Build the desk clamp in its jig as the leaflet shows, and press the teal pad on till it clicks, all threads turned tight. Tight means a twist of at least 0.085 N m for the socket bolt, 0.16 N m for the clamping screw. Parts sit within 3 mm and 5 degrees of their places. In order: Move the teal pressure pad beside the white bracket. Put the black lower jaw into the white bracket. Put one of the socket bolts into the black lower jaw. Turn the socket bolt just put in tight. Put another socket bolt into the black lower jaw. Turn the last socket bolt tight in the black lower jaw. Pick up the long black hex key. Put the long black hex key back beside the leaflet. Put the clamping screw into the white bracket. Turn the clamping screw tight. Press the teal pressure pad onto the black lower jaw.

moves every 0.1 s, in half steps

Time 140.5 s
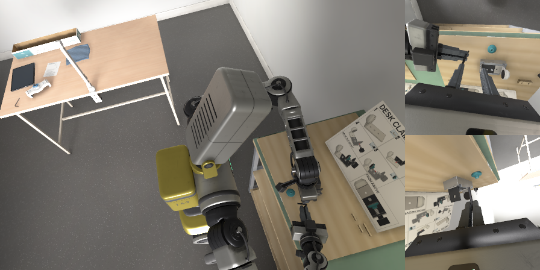C559 R568748311512542590401500513005e523695209 L566730320515598488492513599051e547673398

R501484502 L507516609458432519500
R505478498498492486500 L506522607459432521500
R520482495493478464500e510492502 L505524605459432521500
R534492493487464442500 L506526607459430521500
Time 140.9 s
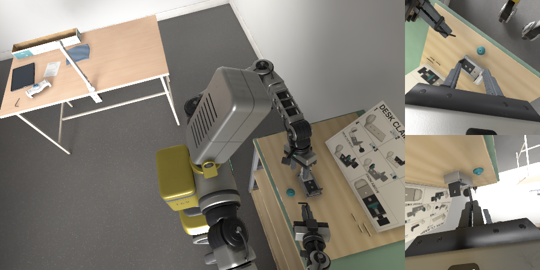C559 R570745310510543590401512506005e523694209 L567734343513593465443536574051e535684430

R545500493482454425500 L506528607459430521500
R551506491480448417500 L506528607458432519500
R552510490479444415500 L509528608458432519500
R552514490479440415500 L507530609459430521500
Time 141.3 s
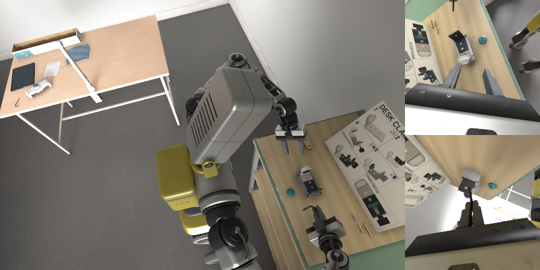C559 R580746309505551586429562467005e529696212 L569740366524581446412541522051e511693451

R554514489479440415500 L507532609459430521500
R556514488478438418500 L507534609458430519500
R557516490477436420500 L508534610458430519500
R558518492477432425500 L510538610458430519500
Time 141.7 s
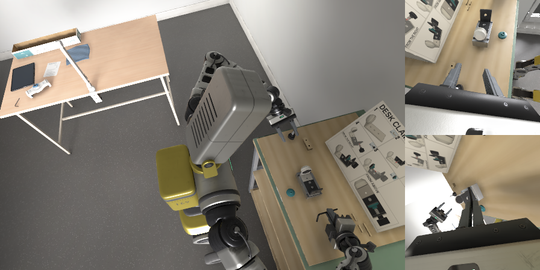C559 R592749306501563578498578437005e538700218 L570747389543568440410525463051e487696460

R557518490476430427500e548506540 L511546607458430519500
R559518489477426429500 L515554583465442516500
R560520488477424434500 L520560544478464510500
R563524489477422438500 L519556509489482505500
